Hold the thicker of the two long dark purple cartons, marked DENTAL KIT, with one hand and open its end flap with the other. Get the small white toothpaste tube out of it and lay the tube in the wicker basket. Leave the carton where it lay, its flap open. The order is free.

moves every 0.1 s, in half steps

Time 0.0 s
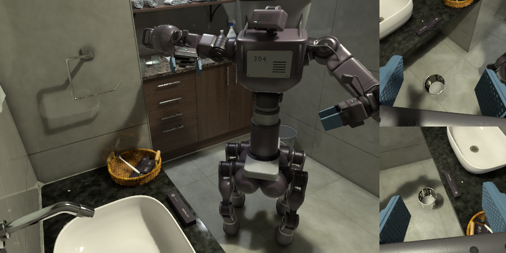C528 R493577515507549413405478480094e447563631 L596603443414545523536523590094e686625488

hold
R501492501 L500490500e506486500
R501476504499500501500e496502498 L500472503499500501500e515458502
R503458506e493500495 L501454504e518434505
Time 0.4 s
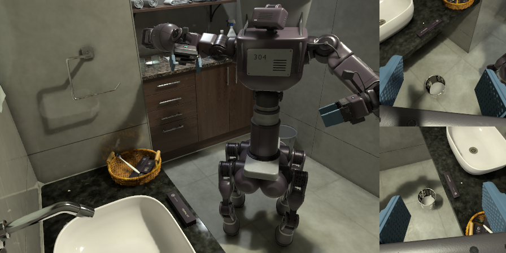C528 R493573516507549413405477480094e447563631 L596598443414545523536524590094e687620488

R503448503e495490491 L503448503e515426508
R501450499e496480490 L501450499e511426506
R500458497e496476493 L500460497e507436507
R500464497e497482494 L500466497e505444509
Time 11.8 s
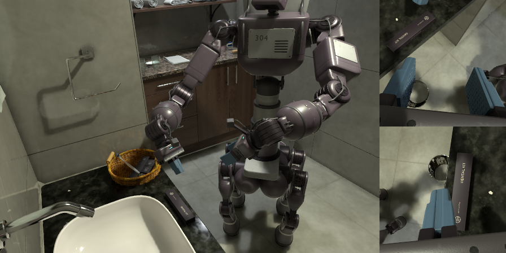C528 R479657459543576452426500433000e483622564 L523638457431564533543500590066e627603490

R496512498500504500540
R493522498500508500540
R490528495500512500540
R489536494500516500540
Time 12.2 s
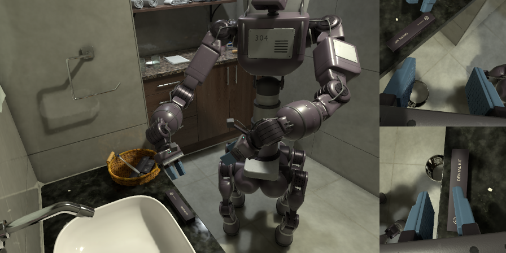C528 R478662458540576449421500438035e484623565 L523638457431564533543500590066e627603490

R486544494500518500528
R485548495500520500500
R485552492500520500500
R489554488500518500500
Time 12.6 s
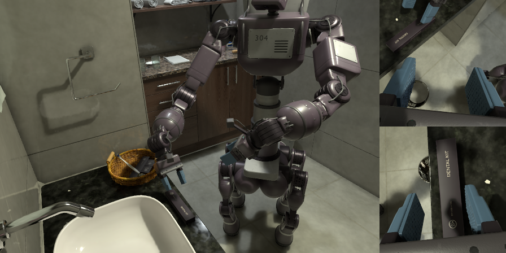C528 R475673457532576444413501451055e487625564 L523638457431564533543500590066e627603490

R497552481501512501500
R505550479500506503500
R508544479499502501500
R508540485
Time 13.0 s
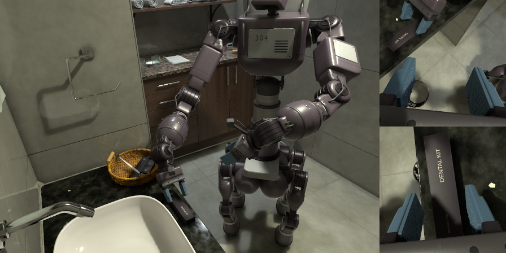C528 R476684453530576443411500454055e492623557 L523638457431564533543500590066e627603490

R506528486
R505524490
R503518492
R502512493
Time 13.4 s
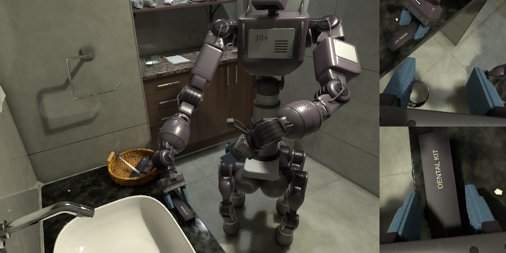C528 R477688450530576443411500454055e495620550 L523638457431564533543500590066e627603490

hold
R500502500
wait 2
R500500500500500500495
hold
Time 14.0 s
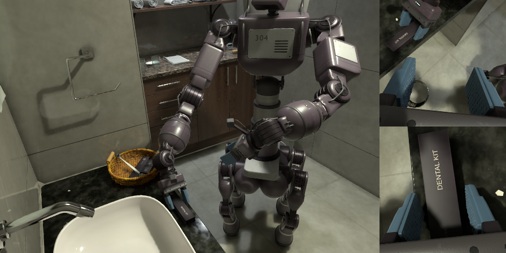C528 R477689450530576443411500454055e496619549 L523638457431564533543500590066e627603490

hold
hold
R500500500500500500495
hold
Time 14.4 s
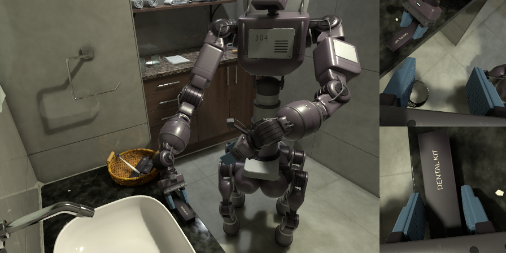C528 R477689450530576443411500454047e496619549 L523638457431564533543500590066e627603490

R500500500500500500495
hold
R500500500500500500495
hold
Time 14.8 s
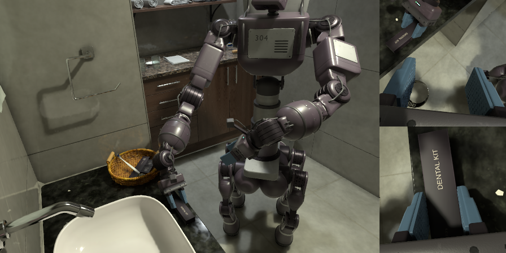C528 R477689450530576443411500454038e496619549 L523638457431564533543500590066e627603490

R500500500500500500495
hold
R501490499500500500495 L499500501
R501468499 L494500503
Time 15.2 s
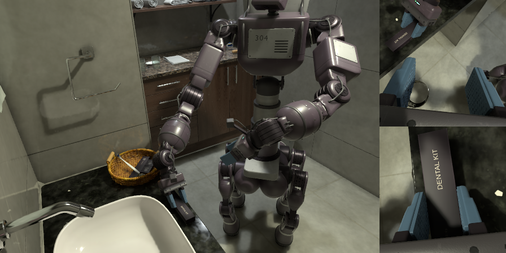C528 R477687450529577443411500454037e496619550 L523638457431564533543500590066e627603490

R500442503500498500504e483520537 L487500504
R501418510500494500500e475520544 L481500506
R503404519500486500500 L481502509499498499500
R510404537500472497500 L478502509
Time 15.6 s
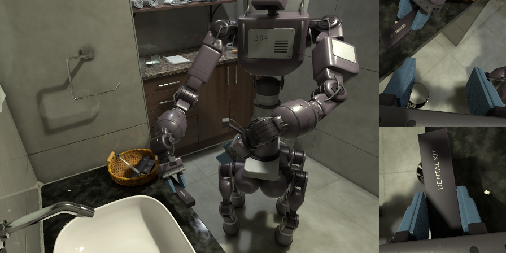C528 R477669453533577445415500447037e490623559 L519639458431565532542500591066e624602491

R513408553500460497500 L475502512
R513410561500454497500 L472502514
R512412564500450497500e460486531 L473502511
R512414564500450497500e465482524 L476502509
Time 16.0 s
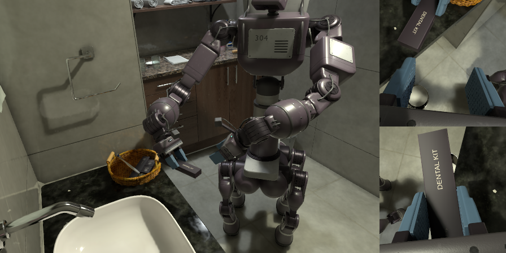C528 R480649467550576459437500422037e480621568 L514639461431565532542500591066e619601492

R511420557500456497500e467480517 L478504512
R508434547500464497500e473480511 L481502509
R504456531500474497500 L484504506
R502480514 L487502504
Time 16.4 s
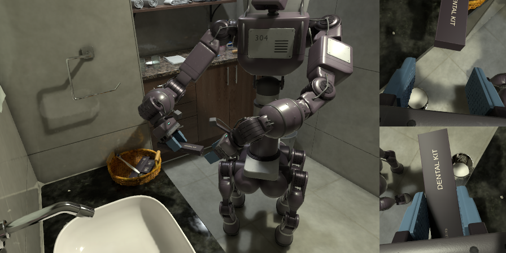C528 R482637476559576472457500410037e474618571 L510640463431565532543500591066e615600494

R503496503500496500500 L491502505
R501500499
hold
hold
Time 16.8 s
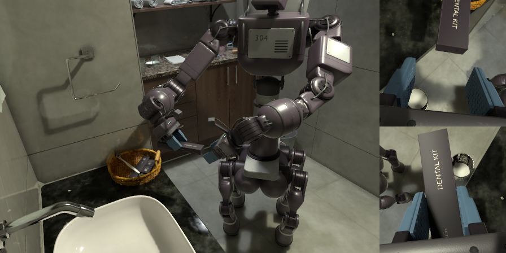C528 R482637476559576472458500409037e474617571 L509640463431565532542500591066e614600494

L491508508501500501495
L484516515503500503500
L478516517
L480512513501498501500
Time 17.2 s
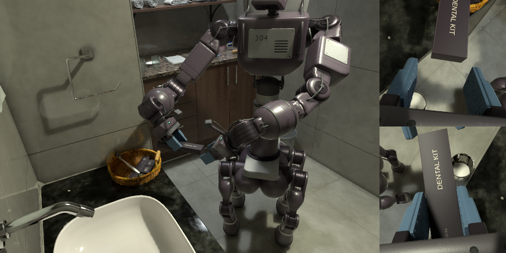C528 R482637476559576472458500409037e474617571 L505643466430563533542499591061e611601496

L487506509501500501495
L497504503
L500500500500500500495
hold
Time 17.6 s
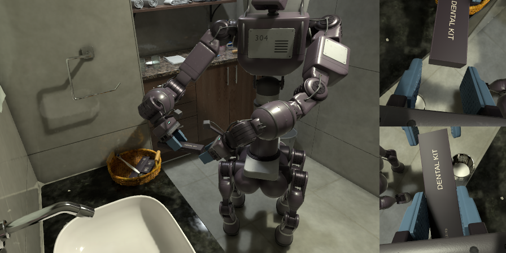C528 R482637475559576472458500409037e474617571 L504643467430563533542499591051e610601497

hold
hold
L500500500500500500497
hold
L500500500500500500497
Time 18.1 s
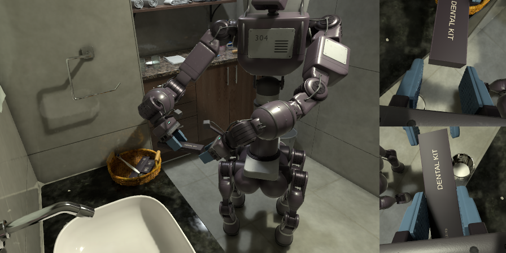C528 R482637476559576472458500409037e474617571 L504643467430563533542499591048e610601497

hold
L500500500500500500497
hold
L500500500500500500497
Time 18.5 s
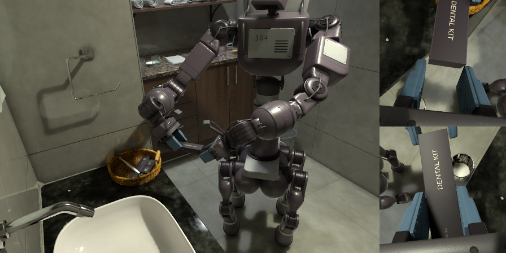C528 R482637476559576472458500409037e474617571 L504643467430563533542499591042e610601497

hold
L500500500500500500497
hold
L500500500500500500497
hold
L501500499500500500497
